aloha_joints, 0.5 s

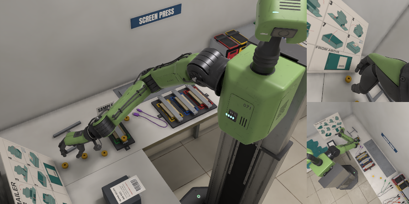R joints -13 50 98 -56 78, 448 -524 79, 23 -15 -96, 59 -76 26, 38, tips 14 21 125, 24 73 125, 6 73 125, -10 40 66. Torso joints 771. Base. Camera 756 250 1128, -51 -49 -70, -69 72 -1
[-0.220, 0.878, 1.703, -0.985, 1.359, 0.39, 0.014, 0.021, 0.125, 0.024, 0.073, 0.125, 0.006, 0.073, 0.125, -0.010, 0.040, 0.066, 0.771, 0.000, 0.000, 0.000]

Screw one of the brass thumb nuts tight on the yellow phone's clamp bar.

[0.128, 0.686, 1.398, -1.233, 1.223, 0.39, 0.015, 0.020, 0.125, 0.024, 0.073, 0.125, 0.006, 0.074, 0.125, -0.010, 0.040, 0.066, 0.771, 0.000, 0.000, 0.000]
